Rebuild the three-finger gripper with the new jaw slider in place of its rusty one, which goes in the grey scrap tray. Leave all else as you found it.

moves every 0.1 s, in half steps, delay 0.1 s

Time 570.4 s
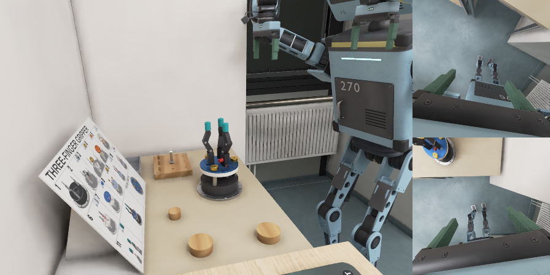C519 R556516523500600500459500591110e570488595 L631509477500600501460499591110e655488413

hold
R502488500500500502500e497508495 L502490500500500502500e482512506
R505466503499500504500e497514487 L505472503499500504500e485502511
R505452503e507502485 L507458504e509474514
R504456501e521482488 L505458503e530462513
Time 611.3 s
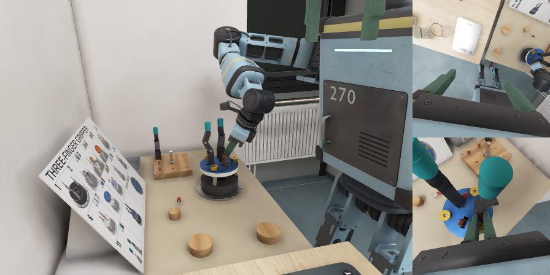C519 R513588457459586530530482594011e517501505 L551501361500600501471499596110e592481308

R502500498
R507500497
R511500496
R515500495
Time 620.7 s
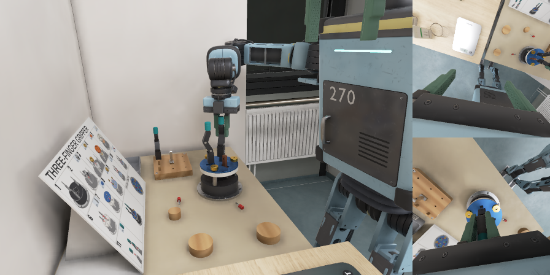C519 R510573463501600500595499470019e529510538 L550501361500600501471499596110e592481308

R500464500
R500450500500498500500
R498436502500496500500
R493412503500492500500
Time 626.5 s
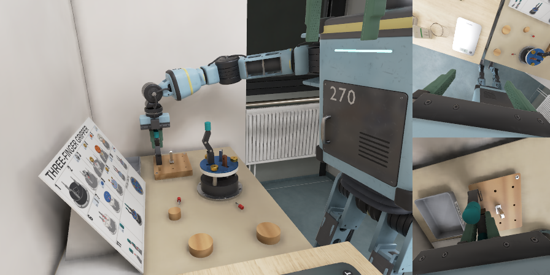C519 R446595497500600500598500522019e519525518 L551501361500600501471499596110e592481308

hold
hold
Re497490495
Re495482493
R500506498e495480493
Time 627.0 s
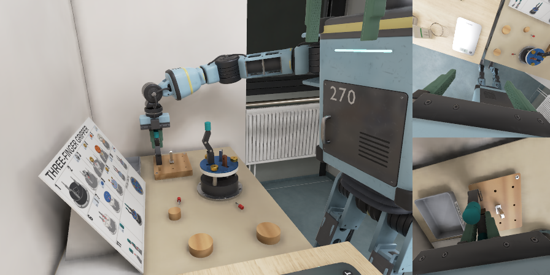C519 R446595497500600500598500522019e519524518 L551501361500600501471499596110e592481308

Re495480495
Re495480493
Re496482491
Re496482489
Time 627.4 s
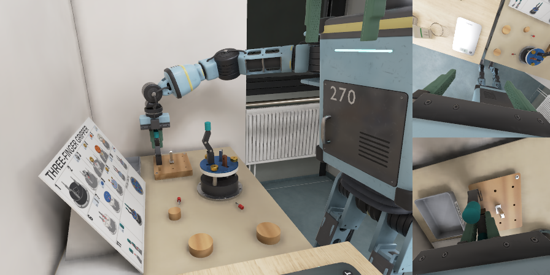C519 R446595497500600500598500522019e518518515 L551501361500600501471499596110e592481308

Re496484489
Re494484488
Re495484487
Re495484487
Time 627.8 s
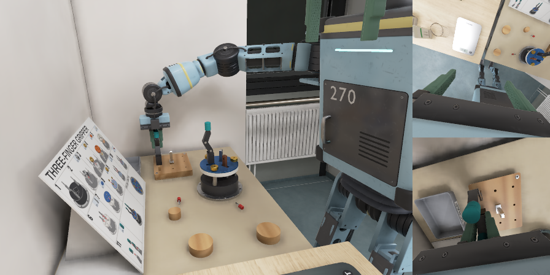C519 R446595497500600500598500522019e518515514 L551501361500600501470499596110e592481308

hold
hold
hold
hold
R500504500500500500515
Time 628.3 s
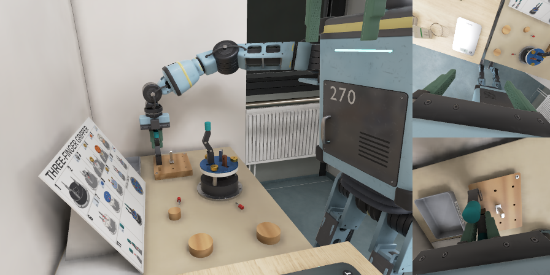C519 R446595497500600501598500522019e517513512 L551501361500600501471499596110e592481308

hold
hold
hold
R502498500
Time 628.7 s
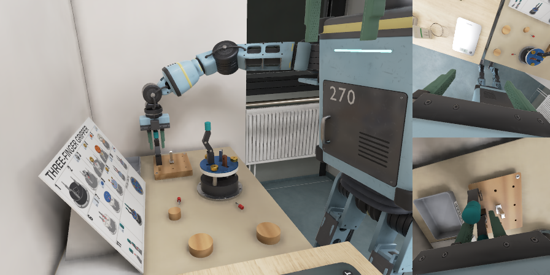C519 R446596497500600501598500522034e517513512 L550500361500600501471499596110e592481308

R500486500
R500468500e505490515
R500438498500502500500e508480527
R502410500498508498500e510470529
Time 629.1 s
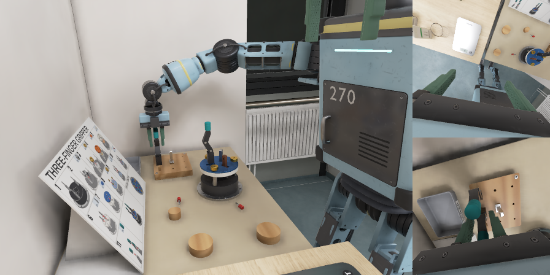C519 R446592497500600501598500522034e518511513 L551500361500600501471499596110e592481308

R507390506495528495500e512458527
R515382514494550492500e517456533
R521376517492570492500e519452533
R524378520492582488500
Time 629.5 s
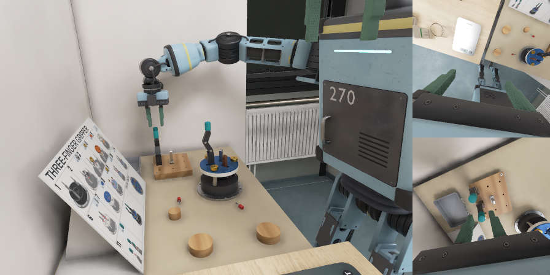C519 R448570498502600497600498502034e521503520 L551500361500600501470499596110e592481308

R527382518491584484500
R527386514492586482490
R540394503494590480500
R556408490497592477500
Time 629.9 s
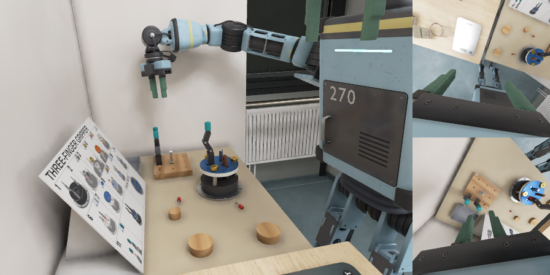C519 R453543502508599488581487443029e525493525 L551501361500600501471499596110e592481308

R572440473498588475500e540458542
R582470457499582475500e546464550
R584502445500582473500
R582530439501582469500
